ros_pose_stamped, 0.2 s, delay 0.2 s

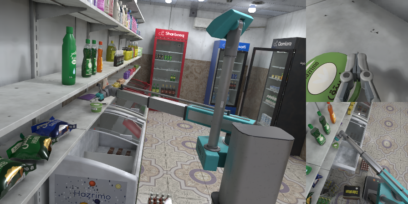R 471 978 1200, -79 53 -33, 55 83 1, 0. Camera -1132 526 1646, 97 -1 -24, 2 -99 11
pose: {position: {x: 0.4707, y: 0.9782, z: 1.2001}, orientation: {x: -0.234, y: -0.780, z: -0.171, w: 0.555}}
gripper: {position: 0.0000}

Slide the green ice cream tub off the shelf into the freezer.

pose: {position: {x: 0.4861, y: 1.0076, z: 1.1653}, orientation: {x: -0.225, y: -0.837, z: -0.138, w: 0.479}}
gripper: {position: 0.0001}
